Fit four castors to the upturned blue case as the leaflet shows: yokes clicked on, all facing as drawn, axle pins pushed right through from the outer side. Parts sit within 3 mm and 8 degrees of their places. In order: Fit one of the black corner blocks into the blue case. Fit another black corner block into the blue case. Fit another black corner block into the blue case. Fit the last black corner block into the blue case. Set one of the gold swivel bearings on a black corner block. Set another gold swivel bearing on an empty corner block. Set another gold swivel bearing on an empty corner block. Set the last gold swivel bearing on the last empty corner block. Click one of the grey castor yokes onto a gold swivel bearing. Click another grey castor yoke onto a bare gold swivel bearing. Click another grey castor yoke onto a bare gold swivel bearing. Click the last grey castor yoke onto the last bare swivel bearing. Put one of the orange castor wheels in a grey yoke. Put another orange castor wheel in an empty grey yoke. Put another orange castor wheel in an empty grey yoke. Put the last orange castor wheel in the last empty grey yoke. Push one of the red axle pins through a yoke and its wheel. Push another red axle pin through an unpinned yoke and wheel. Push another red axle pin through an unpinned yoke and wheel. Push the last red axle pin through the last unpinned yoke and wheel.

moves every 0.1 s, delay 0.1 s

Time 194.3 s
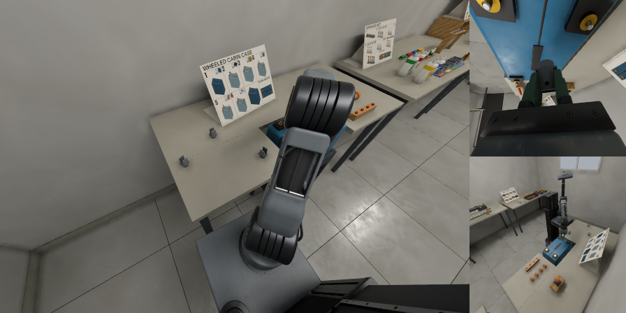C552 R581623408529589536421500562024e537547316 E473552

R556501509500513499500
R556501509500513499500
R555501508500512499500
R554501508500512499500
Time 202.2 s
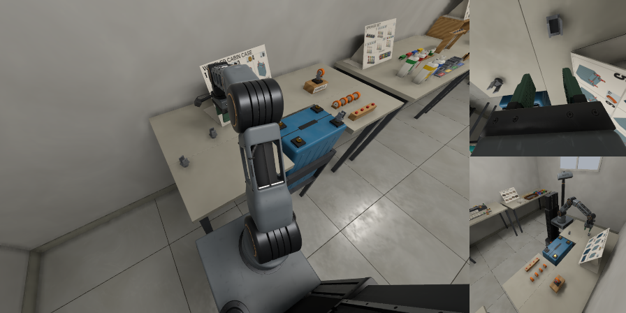C552 R487623404504600502450500586050e510553325 E473552

R466525496498500504500
R481523498
R493517499
R499508500
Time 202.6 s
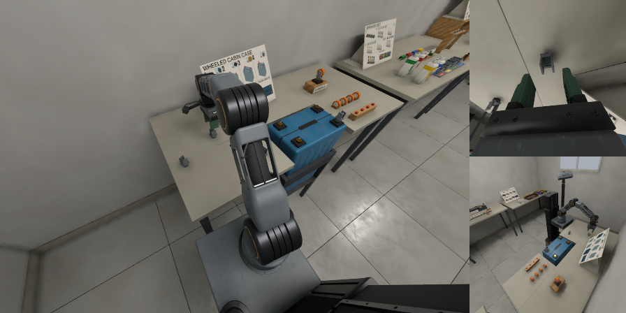C552 R474633403500600500450500586050e504557328 E473552

hold
hold
hold
hold
R501507500
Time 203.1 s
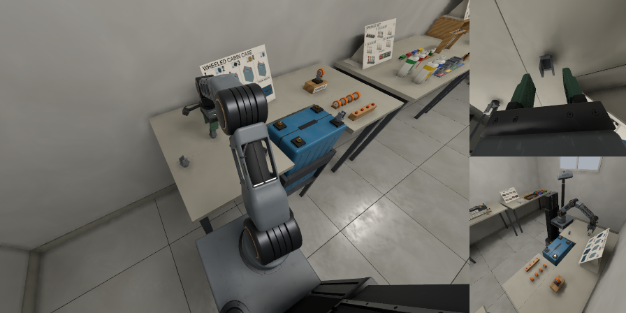C552 R474634403500600500450500586050e504558328 E473552

R501514500
R501521500
R501525499500499500460
R500523499500499500460
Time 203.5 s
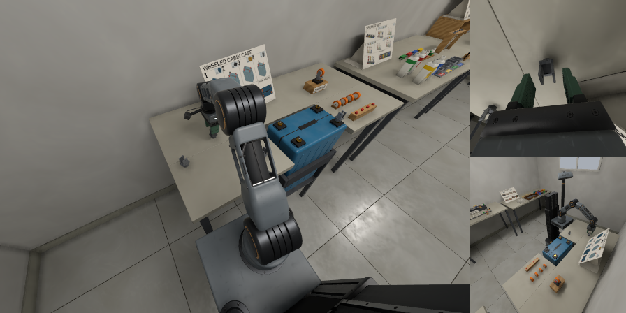C552 R475641403500600500449500586050e503559330 E473552

R500517500500500500460
R500508500500501500460
R500502500501500500462
hold
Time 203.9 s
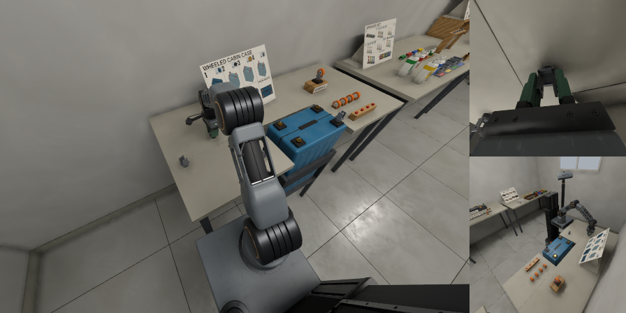C552 R475647403500600500449500586027e503561332 E473552

R500500500500500500500
hold
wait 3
R500494500
R501485500
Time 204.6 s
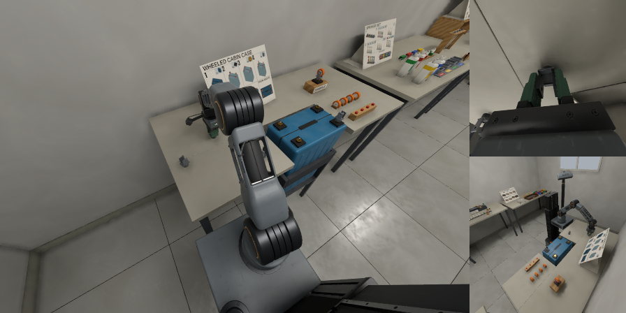C552 R475647403500600500449500586027e503561332 E473552

R503473501500501500500
R507464501500504500500
R516461502500509500500
R527464504499515500500
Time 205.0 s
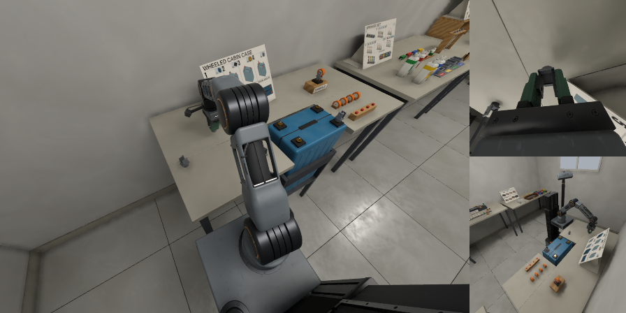C552 R478632403500600501455499589027e506556327 E473552

R537476506499521500500
R544487506500524500500
R548495506500526499500
R548499507500526499500
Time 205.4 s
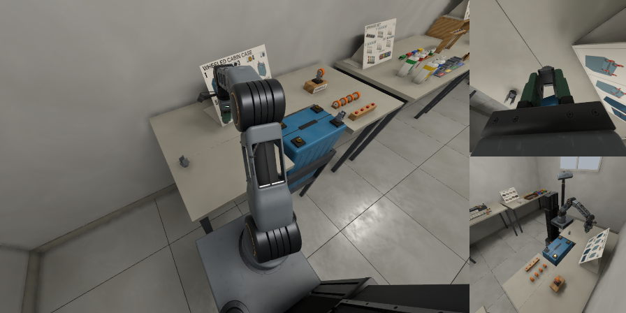C552 R494625405499600500484500599027e512553326 E473552

R547500507499526500500
R548500506500526500500
R548500507500526500500
R547500507500526500500
